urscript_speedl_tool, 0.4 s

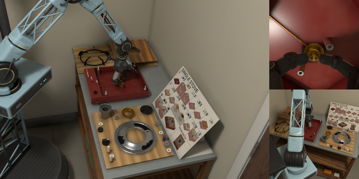R 10 1203 1461, 0 100 -1, 56 0 83, 22, tips 0 -24 158, 30 121 161, 0 21 160, -30 125 157. Base. Camera 1247, 5 65 75, 100 -8 0

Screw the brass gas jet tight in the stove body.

speedl(in_tool([0.000, 0.001, -0.001, -0.01, -0.02, -0.38]), a=5)
rq_move(238)
set_thumb([0.000, 0.015, 0.000])
set_index([0.000, 0.000, 0.000])
set_middle([0.000, -0.017, 0.000])
set_ring([0.000, 0.000, 0.000])
set_base([0.000, 0.000, 0.000])
